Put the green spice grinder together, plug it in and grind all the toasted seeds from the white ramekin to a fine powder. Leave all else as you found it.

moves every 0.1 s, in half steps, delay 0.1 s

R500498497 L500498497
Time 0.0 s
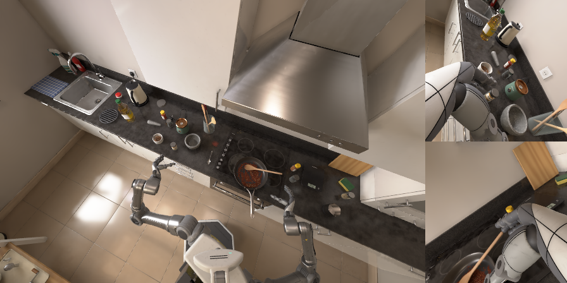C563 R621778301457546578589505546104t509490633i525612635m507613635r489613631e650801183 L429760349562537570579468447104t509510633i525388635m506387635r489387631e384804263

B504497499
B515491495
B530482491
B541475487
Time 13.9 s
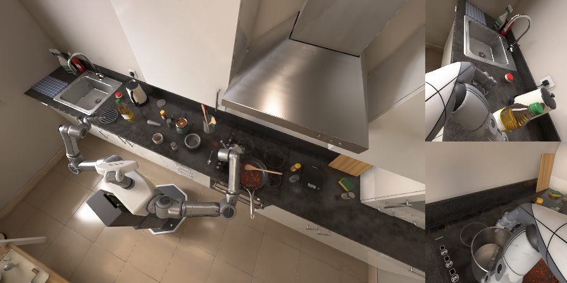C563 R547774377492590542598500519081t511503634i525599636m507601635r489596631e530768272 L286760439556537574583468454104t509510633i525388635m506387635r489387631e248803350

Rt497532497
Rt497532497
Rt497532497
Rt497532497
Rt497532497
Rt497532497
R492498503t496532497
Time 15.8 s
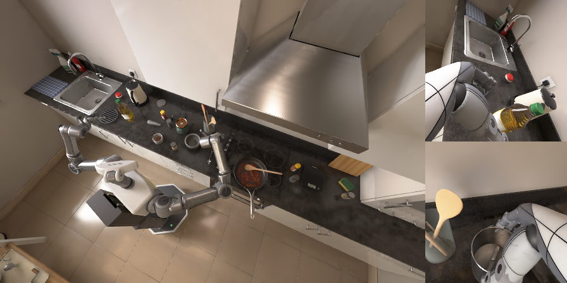C563 R505779409481590539590500544081t511503634i525599636m507601635r489596631e524771306 L286760439555537574583468454104t509510633i525388635m506387635r489387631e248804350

R412506566500484500500t496532497
R412504566503484500500t496532497
R413504563503484500500t495531497
R411502562501484502500t495532497i499483500r501496500e460500572
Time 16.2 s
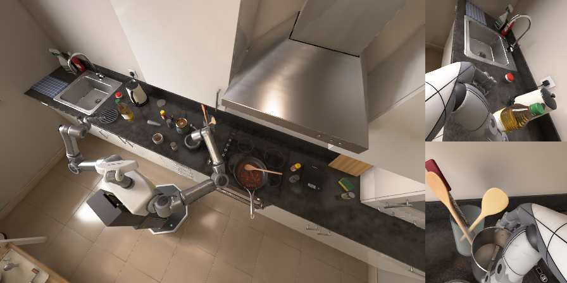C563 R489781421477590537585500553081t511503634i525599636m507601635r489596631e519772318 L285760439555537574583468454104t509510633i525388635m506387635r489387631e248804350

R411500562500482500500t495532497e454502574
R411502562500484500500t495532497e452502570
R410500563503484500500t495532497e449500567
R410500563503484500500t495532497e443494569
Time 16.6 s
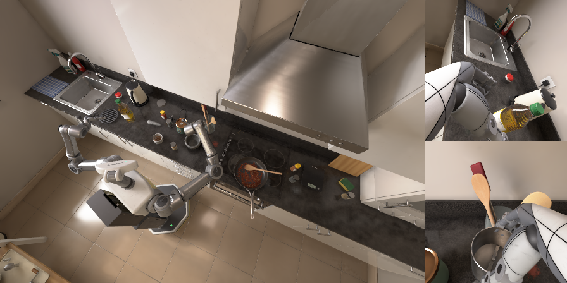C563 R470782434473591533578501562081t511503634i525599636m507601635r489596631e509772333 L285760439555537574583468454104t509510633i525388635m506387635r489387631e248803350

R410498563503484500500t495532497e441492566
R411498562502484499500t495532497e437490563
R410498560503484500500t495532497e433492561
R414500558503484500500t495531497e432490557
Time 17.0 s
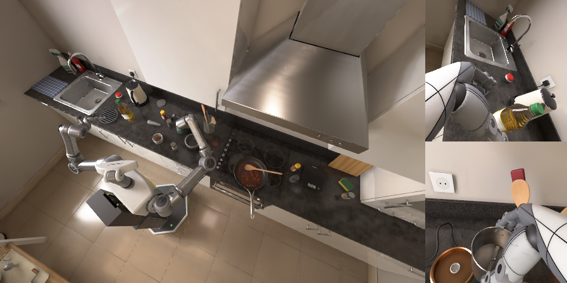C563 R449782449469590529569500572081t511503634i525599636m507601635r489596631e494769349 L285760439555537574583468454104t509510633i525388635m506387635r489387631e248803350

R418504554503484500500t495531497e433492551
R439512542503488500500t495532497
R464524522503494500500t495532497
R489526508t495532497e492500506
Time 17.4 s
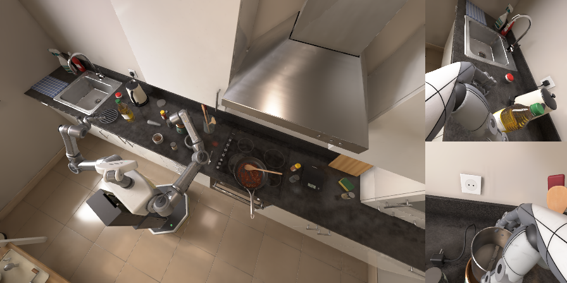C563 R435785458467590527563500578081t511503634i525599636m507601635r489596631e484769356 L285760440556537574583468454104t509510633i525388635m506387635r489387631e248803350

R499520498t495532497e503496498
R502508496t495532497e505494497
Rt495532497
Rt495532497
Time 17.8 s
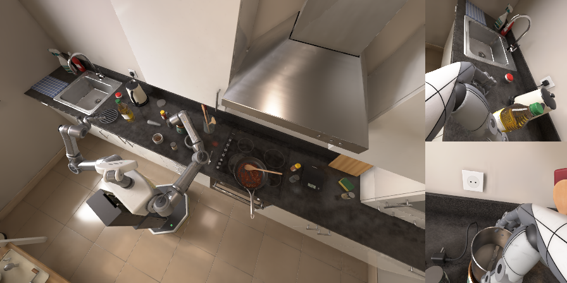C563 R435789459467590528563500578081t511503634i525599636m507601635r489596631e485769356 L286760439556537574583468454104t509510633i525388635m506387635r489387631e248803350

R500498497t495532497
Rt495532497
Rt495532497
R501496494t495532497
Rt495532497
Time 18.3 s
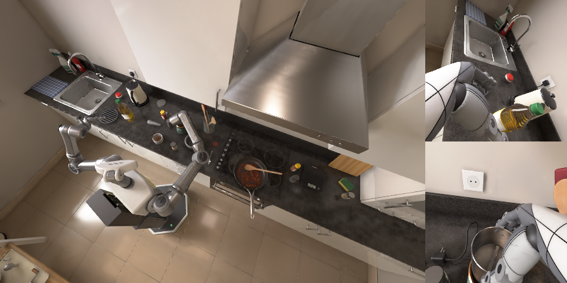C563 R435789459466590528563500578081t511503634i525599636m507601635r489596631e485769355 L286760439556537574583468454104t509510633i525388635m506387635r489387631e248803350

R501496494t495532497
Rt495532497
Rt495532497
Rt495531497
R502498496497500502500t495531497
R506498498486500508500t495532497
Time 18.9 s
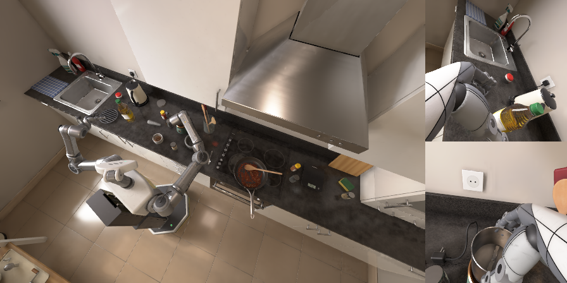C563 R435789458466590527563500578081t511503634i525599636m507601635r489596631e485769355 L285760439556537574583468454104t509510633i525388635m506387635r489387631e248803350

R507500500478500513500t495532497
R507506503475498517500t495532497
R506510505480498517500t495532497
R507512503486500512500t495531497
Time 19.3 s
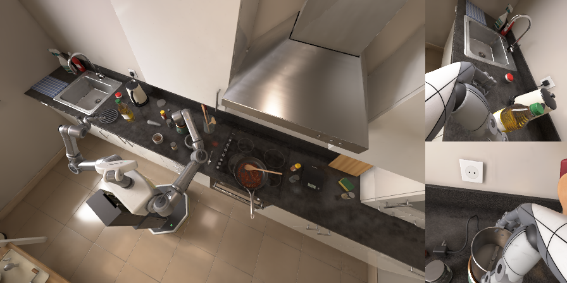C563 R436790459459590515562515577081t511503634i525599636m507601635r489596631e482767357 L285760439556537574583468454104t509510633i525388635m506387635r489387631e248803350

R506510501t495531497
R507508503t495531497
R508504504505500497500t495532497
R500504497513500491500t495532497
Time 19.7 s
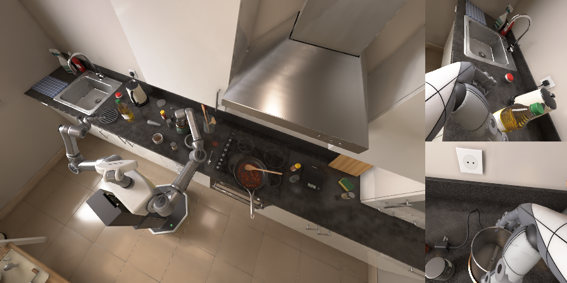C563 R437792460454588510561523576081t511503634i525599636m507601635r489596631e480767358 L286760439556537574583468454104t509510633i525388635m506387635r489387631e248803350

R495504489519500485500t495532497
R491506484522502482500t495532497m500490500r501497500
R490508482520502483500t495532497
R492512486515500490500t495532497
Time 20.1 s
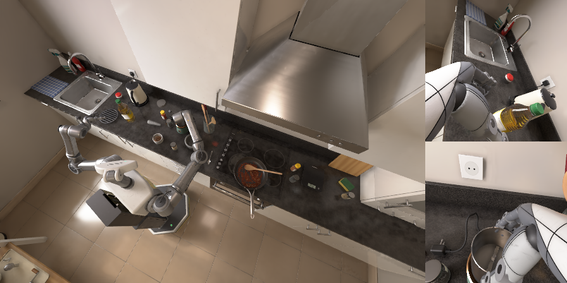C563 R436794459462590519563510577081t511503634i525598636m507600635r489596631e483769356 L285760439556537574583468454104t509510633i525388635m506387635r489387631e248803350

R495512489508498494500t495532497r500497500
Rt495532497
Rt495532497
Rt495532497
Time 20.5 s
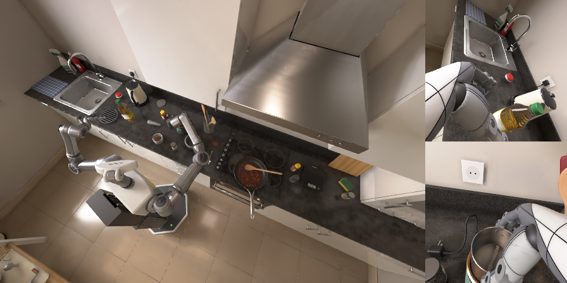C563 R435796458467591526563500578081t511503634i526599636m507601635r489596631e486771354 L286760439556537574583468454104t509510633i525388635m506387635r489387631e248803350

Rt495532497
R499500496t496521500i499489501m500493500r500498500
Rt499505500i500497500m500498500r500499500
Rt500499500i500501500m500501500r500501500
hold
Rt500499500i500501500m500501500r500501500
Rm500501500r500502500
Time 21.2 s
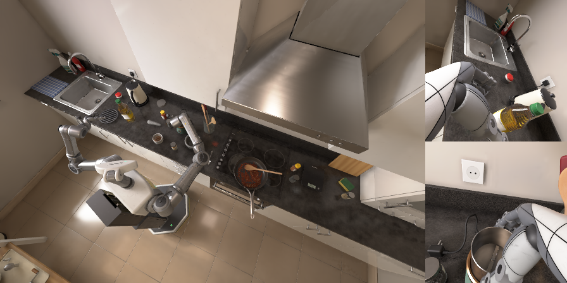C563 R435796457467591526563501578085t510501634i526601636m507602635r489597631e486771354 L285760439556537574583468454104t509510633i525388635m506387635r489387631e248803350

Rt500497500i500504500m500504500r500504500
Rt499493500i499507500m500507500r500510500
Rt499491500i499509500m499509500r500511500
Rt499492500r500510500
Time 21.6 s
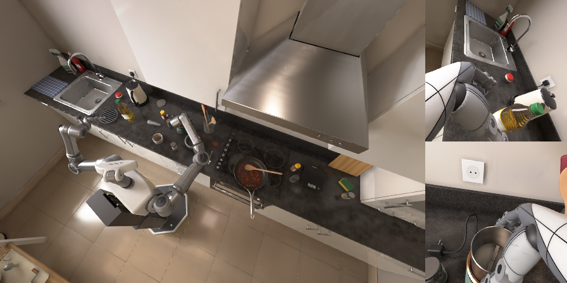C563 R435796457467591526563501578092t510497634i526605636m507606635r489602631e486772354 L285760439556537574583468454104t509510633i525388635m506387635r489387631e248803350

Ri500504499r500507500
hold
hold
Ri500503499
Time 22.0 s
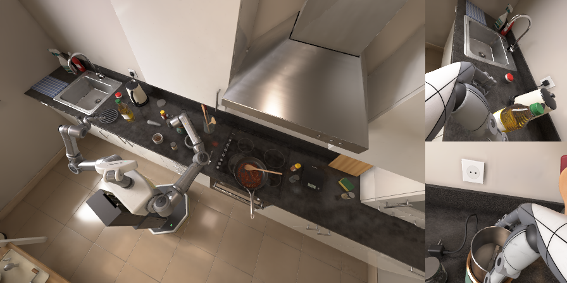C563 R435796457467591526563501578104t509489633i525609636m506612635r489613631e486772354 L285760439556537574583468454104t509510633i525388635m506387635r489387631e248803350

Ri500504499
Ri500505499
Ri500503499
hold
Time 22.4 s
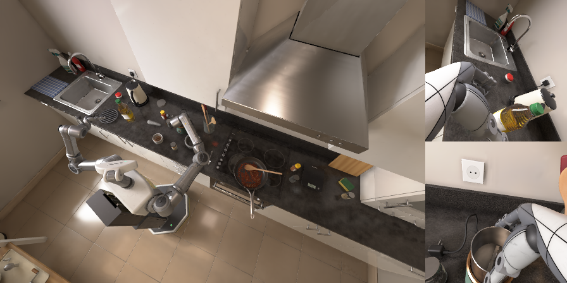C563 R435796457467591526563501578104t509490633i525612635m506612635r489614631e486771354 L285760439556537574583468454104t509510633i525388635m506387635r489387631e248803350

hold
R500490497
R500478497e491494509
R500460497
R499448496
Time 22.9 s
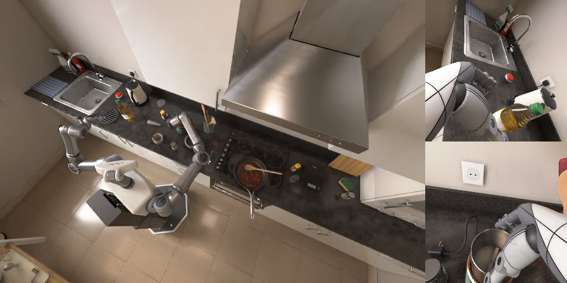C563 R435794458467591526563501578104t509489632i525611635m506612635r489614631e486771355 L286760439556537574583468454104t509510633i525388635m506387635r489387631e248803350

R489442488502498499500
R472450478503494498500
R449466462507488495500
R427484448510484493500e502504499
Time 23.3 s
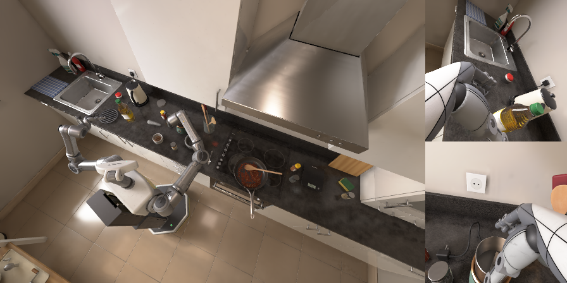C563 R430783454467591527559498580104t509490632i525611635m506613635r489614631e486765355 L285760439556537574583468454104t509510633i525388635m506387635r489387631e248803350

R415498437513482494500e497518500
R411504435512482496500e494520502 Le502500499
R415512435510486500500e491522504
R422528437508490504500
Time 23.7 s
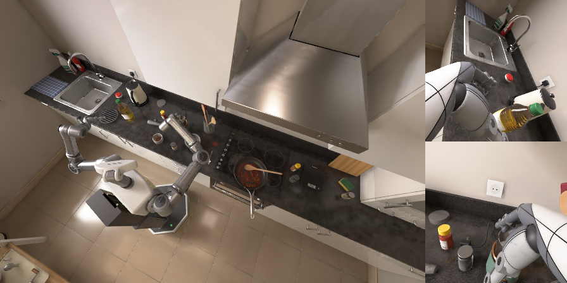C563 R415783443467589531550489586104t509490632i525611635m506613635r489614631e486767355 L286760439556537574583468454104t509510633i525388635m506387635r489387631e248803349

R428536438508494511500
R435550438505500518500
R442562438503506525500e497544495
R449568441502508528500e499546491
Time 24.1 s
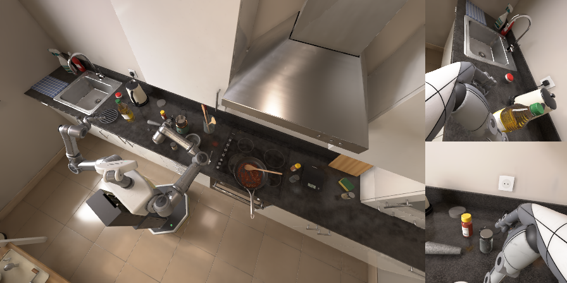C563 R400792431459584534550489586104t509490632i525611635m506613635r489614631e485775355 L285760439556537574583468454104t509510633i525388635m506387635r489387631e248803350

R455566446501508526500e500534493
R462558453500508524500e494532495
R474540467500506517500e498520497
R485524479500504510500e497508500
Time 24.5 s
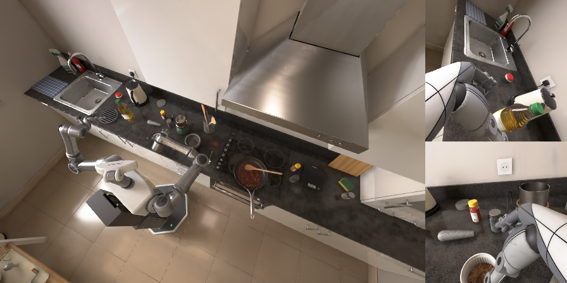C563 R391805421446575539557499582104t509490632i525611635m506613635r489614631e485784353 L285760439556537574583468454104t509510633i525388635m506387635r489387631e248803350

R492510489
hold
hold
hold
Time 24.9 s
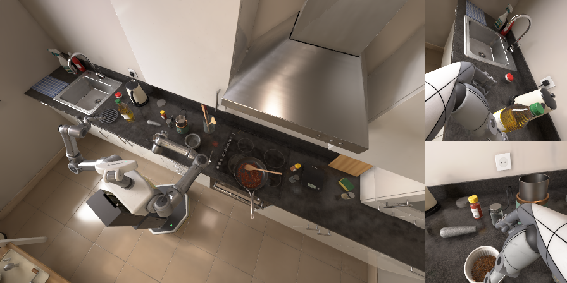C563 R389807420445574539557500582104t509490632i525611635m506613635r489614631e484784353 L285760439556537574583468454104t509510633i525388635m506387635r489387631e248803350

hold
R499502498e500492503
R497508500e499484506
R493518505e496482508
R490528507e493494507
